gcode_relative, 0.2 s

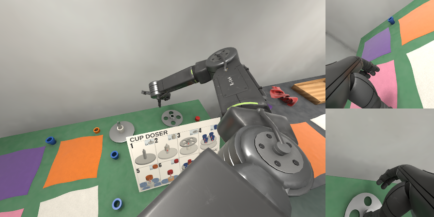R 539 -402 1010, 0 0 -100, 47 -88 0, 55, tips 13 5 105, 20 73 105, 6 73 106, -9 34 55, -18 33 50. L 369 432 1000, 0 0 -100, -100 0 0, 81, tips 13 10 103, 18 -89 104, 3 -90 105, -11 -90 102, -24 -88 86. Base. Head -40 48. Camera 114 -50 1568, 51 -43 -74, -64 -77 0

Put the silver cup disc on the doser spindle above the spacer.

T1 G91 G1 X-12.1 Y-12.5 Z-19.4 A0.1 B0.1 C-2.3 S55.2
